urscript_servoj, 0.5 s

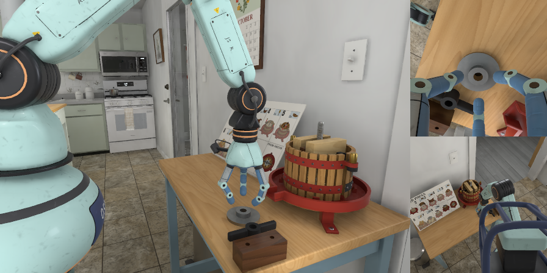R joints 7 40 113 1 24 -8, 444 -60 59, -2 0 -100, 100 0 -2, 50, tips 0 -33 146, 28 17 146, -28 17 147. Torso joints 320. Base. Camera 149 -559 351, 35 91 -22, 93 -37 -2
servoj([0.1292, 0.6942, 1.9704, 0.0157, 0.4219, -0.1462])
rq_move(166)
set_thumb([0.000, -0.033, 0.146])
set_index([0.028, 0.017, 0.146])
set_middle([-0.028, 0.017, 0.147])
set_torso([0.320])
set_base([0.000, 0.000, 0.0000])

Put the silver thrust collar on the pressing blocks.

servoj([0.1340, 0.7168, 1.9653, 0.0336, 0.4000, -0.1668])
set_index([0.028, 0.016, 0.147])
